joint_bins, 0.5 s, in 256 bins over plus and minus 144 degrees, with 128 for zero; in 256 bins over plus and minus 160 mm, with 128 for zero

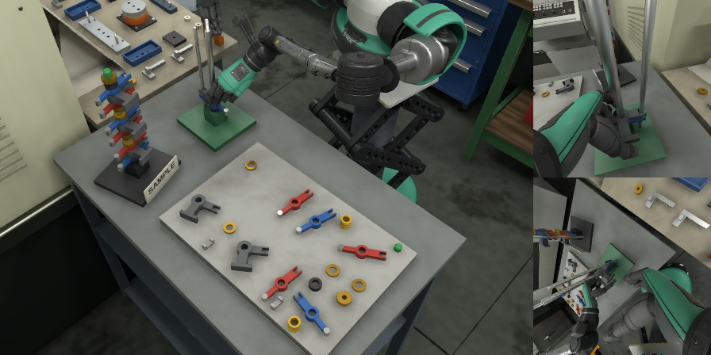R joints 0 76 30 119 122 -81 105, 404 -236 247, -2 99 -17, 40 -15 -90, 96, tips 15 -12 123, 21 106 124, 4 106 125, -13 107 122, -28 104 102. L joints 115 18 -108 113 51 -70 139, 484 -98 105, 18 -46 -87, -93 -35 -1, 55, tips 15 0 125, 15 -95 126, 7 -44 72, -10 -40 64, -22 -40 56. Torso joints 230. Base. Camera 918 925 1079, -31 -55 -77, -86 50 -1

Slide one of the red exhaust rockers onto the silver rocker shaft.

128 128 128 128 128 128 128 255 128 128 128 128 128 128 128 128 128 128 128 128 128 128 128 130 131 129 131 130 127 127 144 128 128 128 128 128 128 128 128 128 128 128 129 128 128 130 128 128 128 128
